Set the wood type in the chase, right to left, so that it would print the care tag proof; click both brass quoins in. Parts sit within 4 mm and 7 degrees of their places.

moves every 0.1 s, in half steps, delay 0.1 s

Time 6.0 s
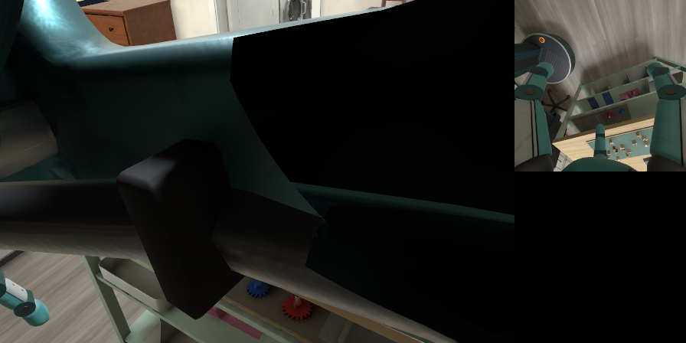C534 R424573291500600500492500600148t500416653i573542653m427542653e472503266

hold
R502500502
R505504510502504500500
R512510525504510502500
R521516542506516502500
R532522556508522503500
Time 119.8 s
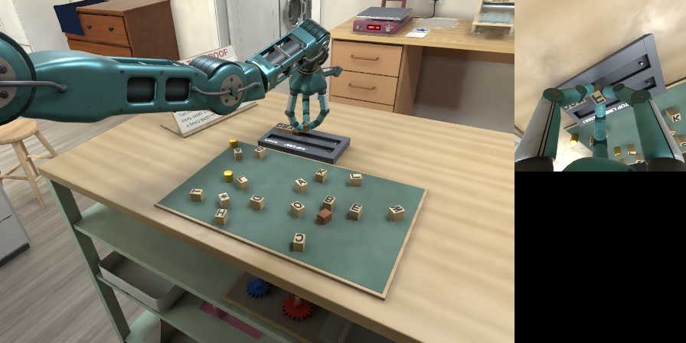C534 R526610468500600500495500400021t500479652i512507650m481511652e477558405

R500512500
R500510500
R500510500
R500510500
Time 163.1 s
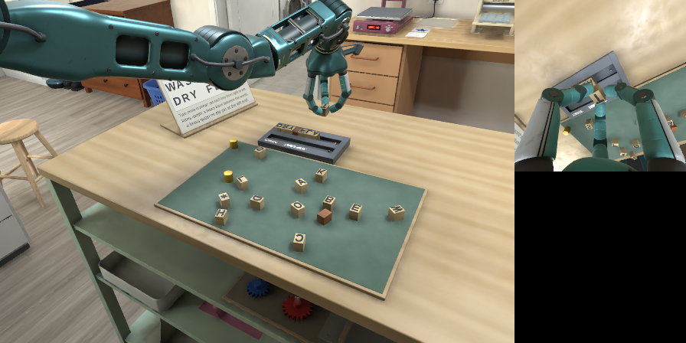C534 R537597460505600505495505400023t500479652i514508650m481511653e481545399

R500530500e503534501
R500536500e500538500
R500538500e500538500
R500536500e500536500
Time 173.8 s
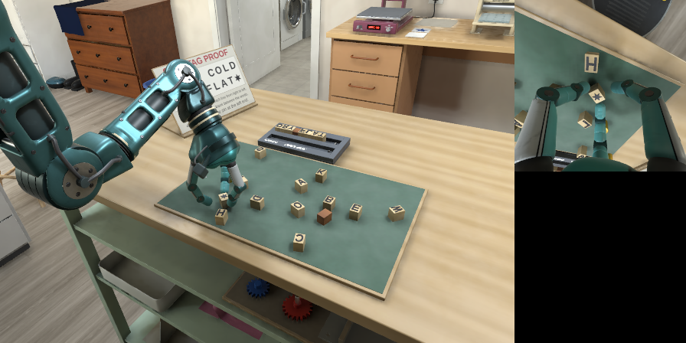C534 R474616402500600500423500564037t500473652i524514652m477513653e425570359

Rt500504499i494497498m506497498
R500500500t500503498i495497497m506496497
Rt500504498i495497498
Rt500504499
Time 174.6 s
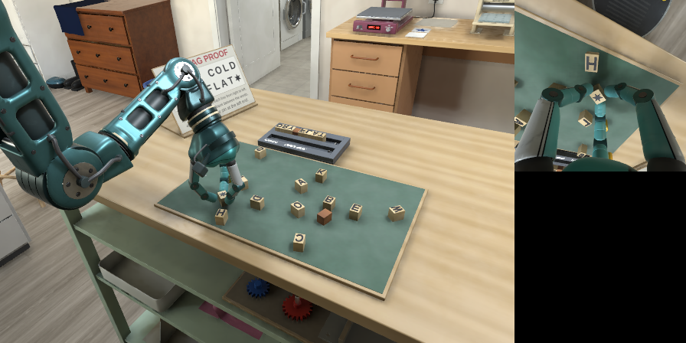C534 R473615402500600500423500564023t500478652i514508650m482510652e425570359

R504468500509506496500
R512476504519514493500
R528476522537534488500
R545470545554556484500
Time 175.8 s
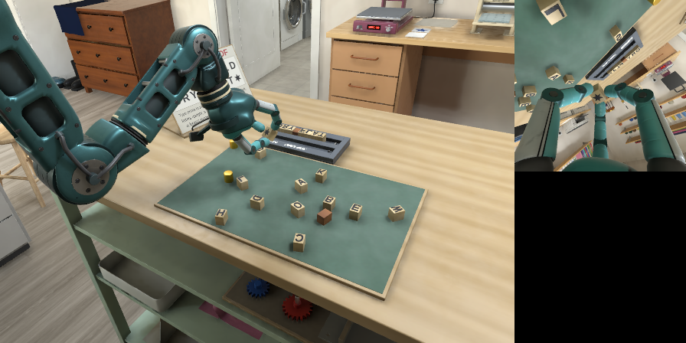C534 R500590425557563553525426562023t500478652i514508650m482511652e431569362

R560454549554592539500
R560454549550592544500
R560452549545590547500
R560452549540588551500
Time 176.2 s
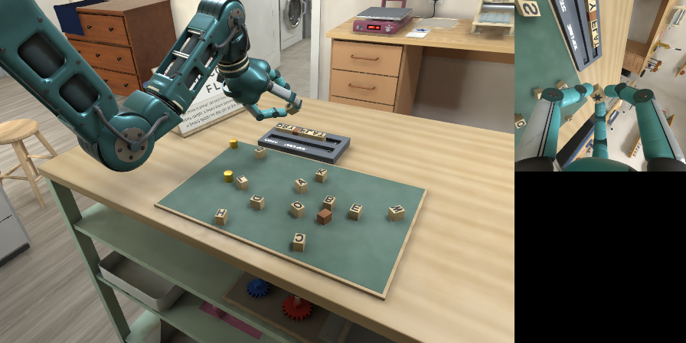C534 R513580435571563532568427495023t500478652i514508650m482511652e444562375

R560452549536588556500
R558452546535590558500
R556450543532590558500m504496498
R553450538529588560500
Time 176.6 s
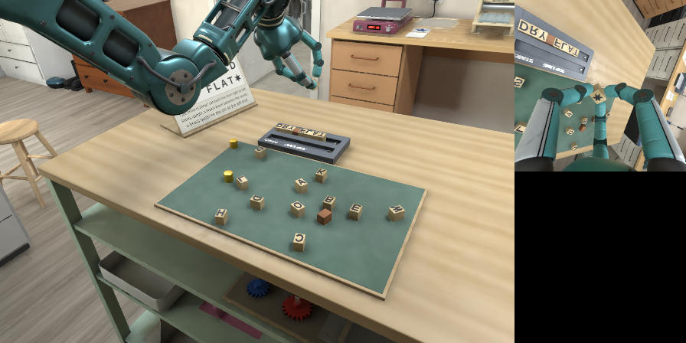C534 R526570446554584509565465432023t500478652i514508650m482511652e463546389

R547452536528584558500
R544456531525578553500m504496498
R538464526519562540500m504496498
R533474522510544527500m504496498
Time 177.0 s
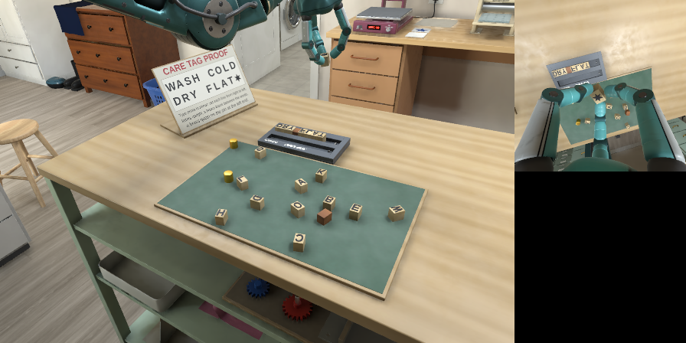C534 R535560454517599504517501401023t500478652i514508650m482511652e479524396

R525488517503524512500m504496498
R518496513497508502500m504496498
R507500507496502498500m504496498
Rm504496498
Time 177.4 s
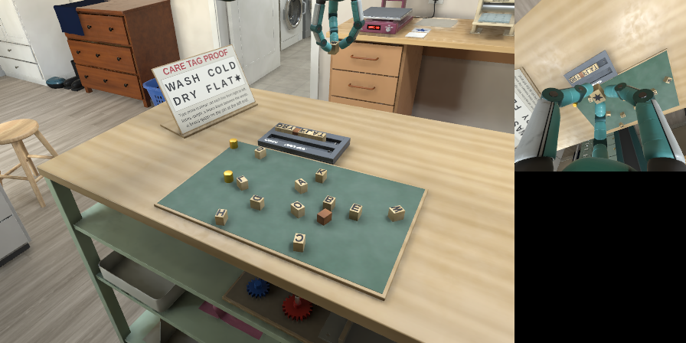C534 R540557457504600505495505400023t500478652i514508650m482511652e485510398

Rm504496498
R502500499m504496498
Rm504496498
Rm504496498
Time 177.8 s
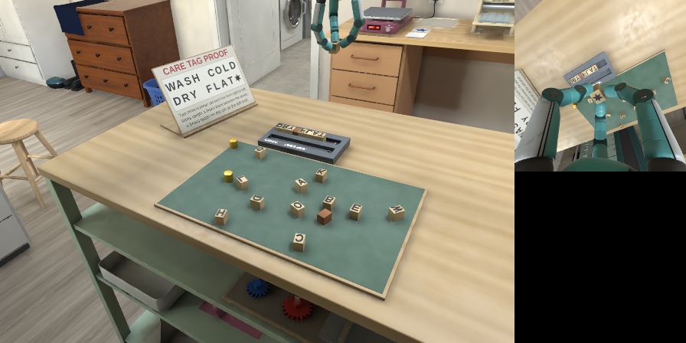C534 R541556458505600504495505400023t500478652i514508650m482511652e484509399

Rm504496498
Rm504496498
R500502500m504496498
R500510500m504496498e500508500
R500520500m504496498e500520500
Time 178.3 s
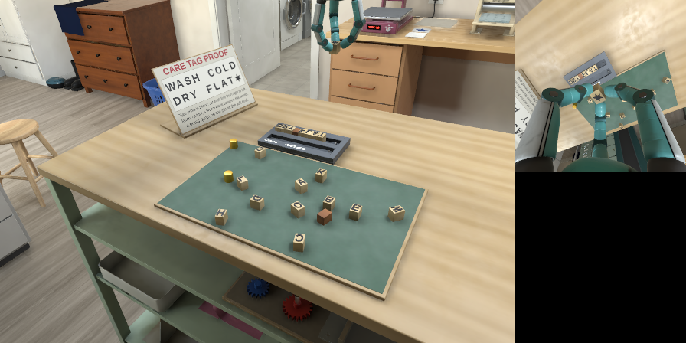C534 R541557458506600504495505400023t500478652i514508650m482511652e484509399

R500530500m504496498e500532500
R500538500m504495498e500538500
R500548500m504495498e500540500
R500544500m504495498e500538500
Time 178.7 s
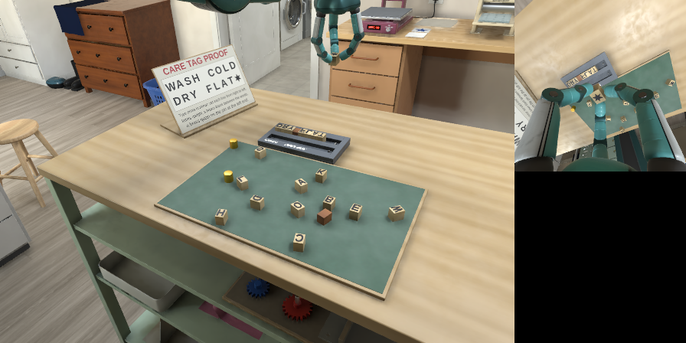C534 R541564458506600504495505400023t500478652i514508650m482510652e484515399

R500538500m503495498e500538500
R500540500m503495498e500540500
R500540500m503495498e500540500
R500540500m503495498e500540500
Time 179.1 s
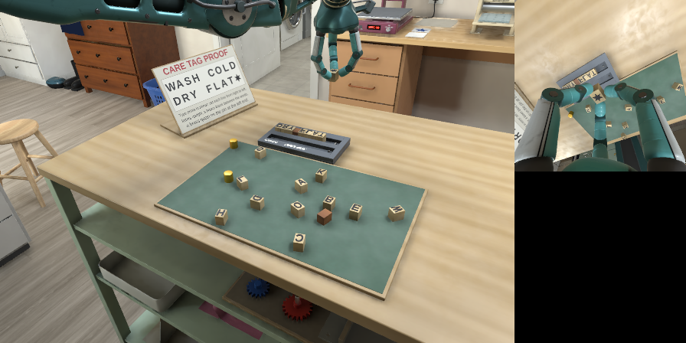C534 R541574458506600504495505400023t500478652i514508650m482510652e484524399

R500540500m503495498e500540500
R500540500m503495498e500540500
R500540500m503495498e500542500
R500542500m503495498e500544500
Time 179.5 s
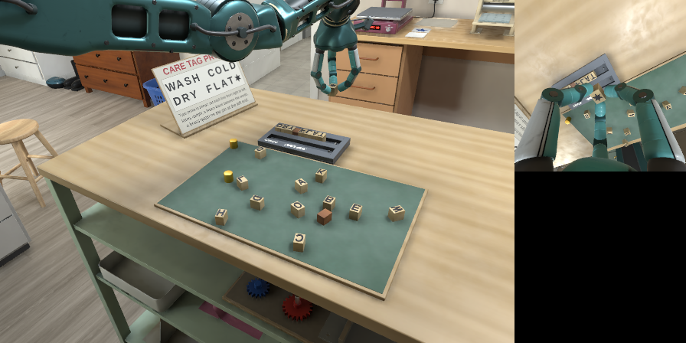C534 R541583458506600504495505400023t500478652i514508650m482510652e484533399

R500542500m503495498e500544500
R498542501m503495498e500544500
R498542501m503495498e500542500
R500540500m503495498e500540500
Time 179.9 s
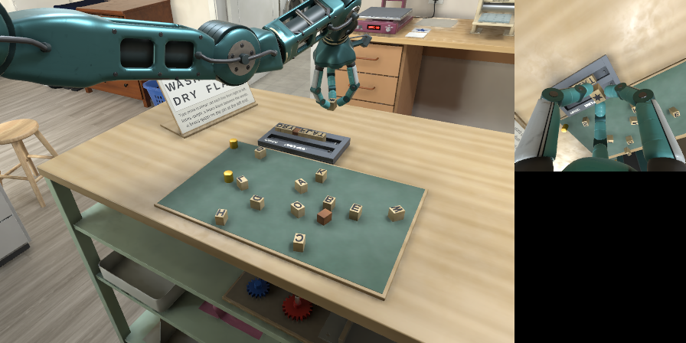C534 R541592458506600504495505400023t500478652i514508650m482510652e484542399

R500542500m503495498e502542499
R500542500m503495498e502544499
R500544500m503495498e500544500
R500542500m503495498e500544500
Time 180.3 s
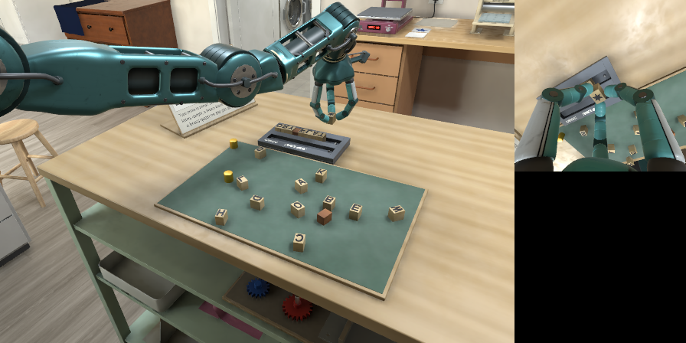C534 R541601458506600504495505400023t500478652i514508650m482510652e484552399

R499540498m503495498e500544500
R499534498m503495498e502540499
R500524500m503495498e502530499
R500512500m502495498e504516502
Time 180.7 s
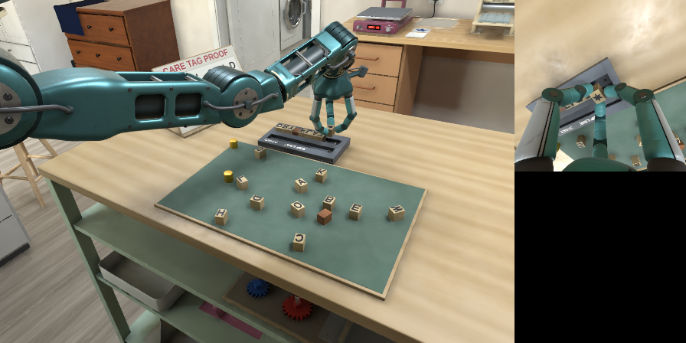C534 R541609458505600504495504400023t500478652i514508650m482510652e484561399

R500502500m502495498
Rm502495498
Rm503495498
Rm502495498
Rm502495498
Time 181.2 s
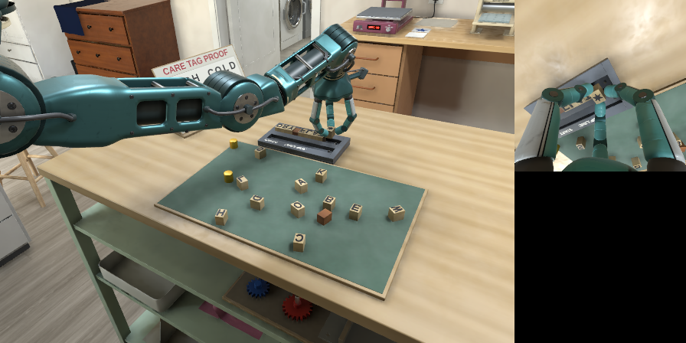C534 R541610458506600504495505400023t500478652i514508650m482511652e484563399

R500502500501502502500m502495498
R502504499501504502500m502495498
R502506499501504502500m502495499
R502508499m502495499
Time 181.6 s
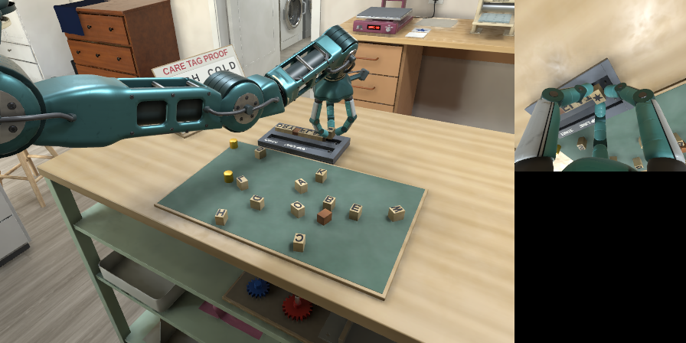C534 R541611458505600505493505400023t500479652i514508650m482511652e485563398

R500510500m502495499
R500510500t500504498m503494498
R500512500m503494498
R500512500m503494498
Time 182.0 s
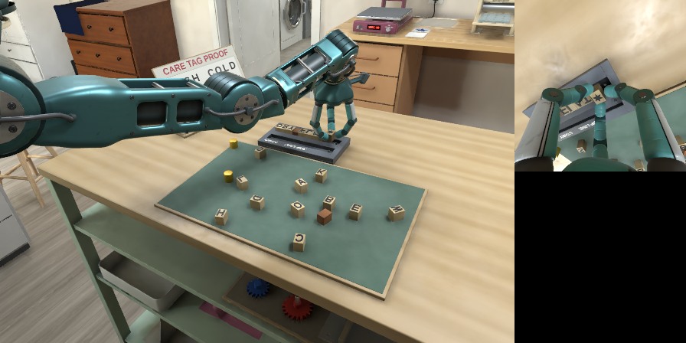C534 R541613458504600505493505400023t500479652i514508650m481511652e485563398

R500512500m503494498
R500510500m503494498
R497508502m504494498
R493504504m504494498
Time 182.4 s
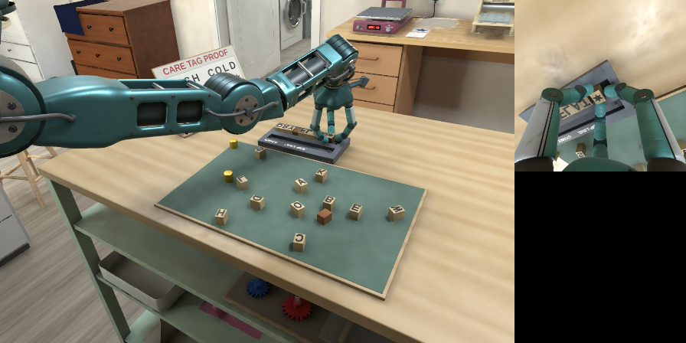C534 R541615458504600505493505400023t500479651i514508650m481511652e484564398

R492500505t500503499m503494498
Rm503495498
Rm503495498
Rt500504499m503495499
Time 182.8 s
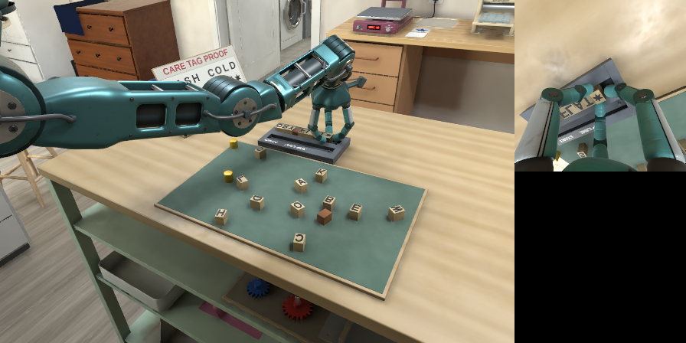C534 R540615459505600505493505400023t500479652i514508650m482511652e484565399

Rm503495499
Rt500503499m502496499
Rt500501499m501499499
Rt500499500i501500500m499500500
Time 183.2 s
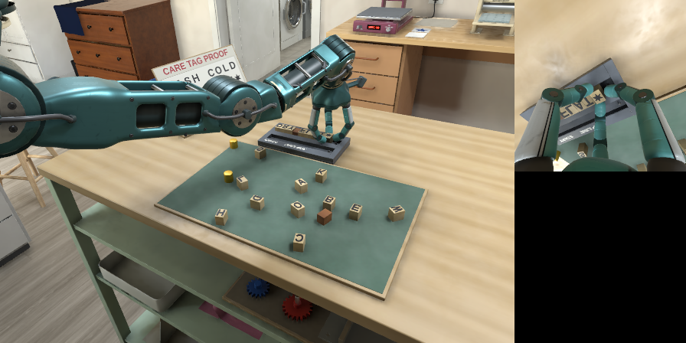C534 R540615459504600505493505400023t500479652i514508650m482511652e484565399

Rt500499500i502501500m499501500
Rt500498500m498501500
Rt500497500i503502500m497502500
Rt500497500m497502500
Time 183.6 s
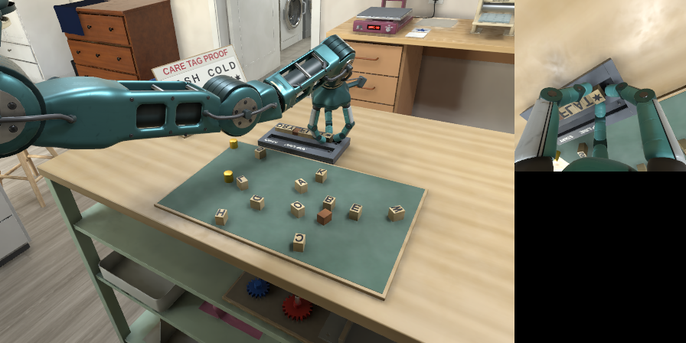C534 R540615459504600505493505400026t500476652i516509650m480511652e484565399

Rt500499500m497502500
hold
Rm498501500
Rm498501500
R500494500
R500488500
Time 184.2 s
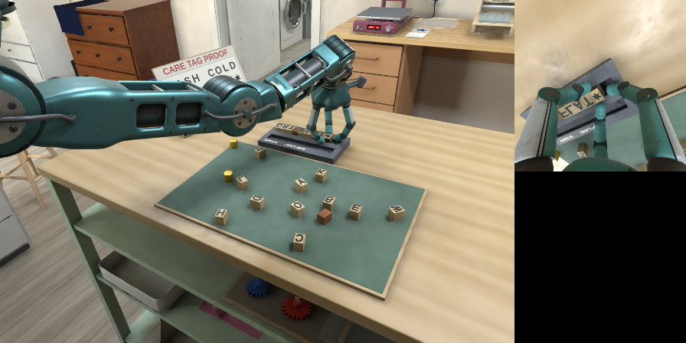C534 R540615459504600505493505400032t500474652i518510650m477513652e484565399

R500476500t500499500i503502501
R501472497i504502502
R504480483498496501500i505503502
R508490464498492504500t500499500
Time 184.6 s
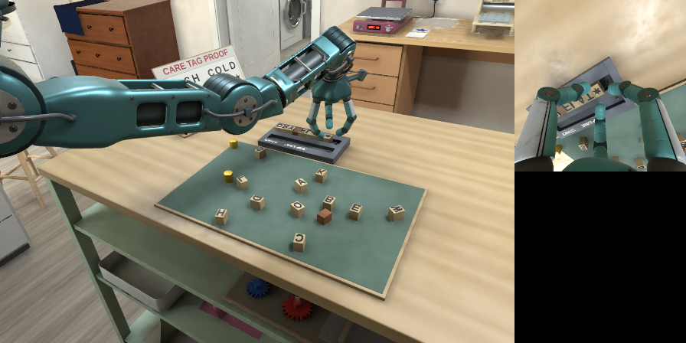C534 R540610458504600505493505400035t500474652i520512651m476514652e484564399

R520492435496488505500
R530494410493486504500
R536496394493484504500
R534498386494482506500
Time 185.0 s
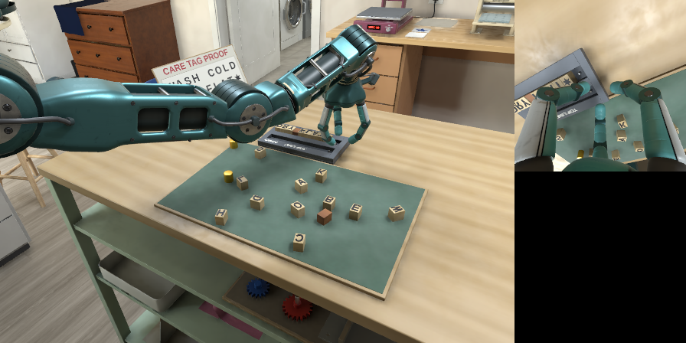C534 R545609442501600501502501400037t500473652i523513652m476514652e488565392

R531500382496482505500
R531500382496484505500
R530502381498484504500
R529502382500486500500
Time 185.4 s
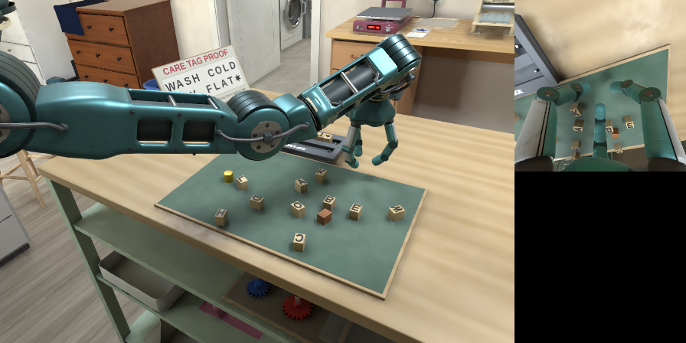C534 R552609417498600499515499401038t500473652i523513652m476514652e494566379

R524504385502488499500
R520504394502488499500
R515506416500492500500
R513506442500496500500
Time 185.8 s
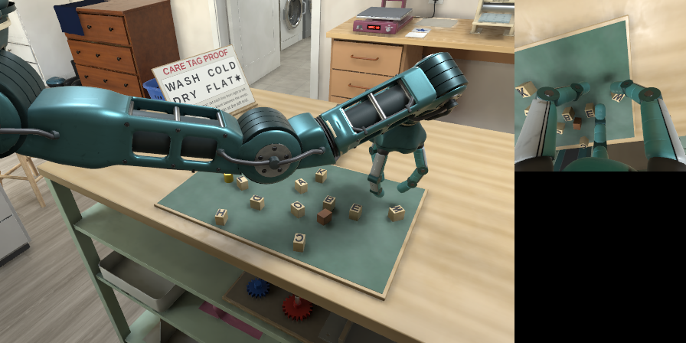C534 R557610393499600500524501403038t500473652i523513652m476514652e498567365

R509504466
R505504482499502498500
R503502493499502498500
R500502500
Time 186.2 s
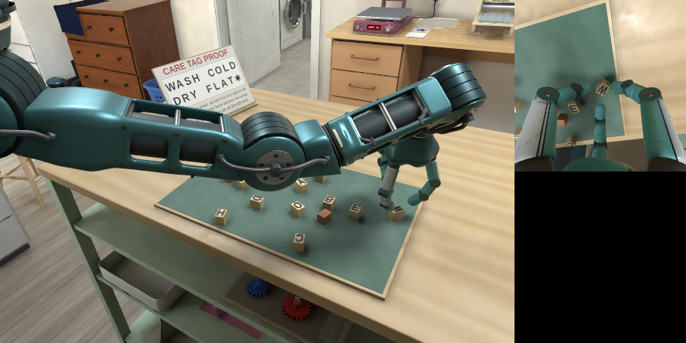C534 R559611386500600501525501403038t500473652i523513652m476514652e499566360

hold
hold
hold
R498510504500498500500
R497518507t500502500i499499500m501499500
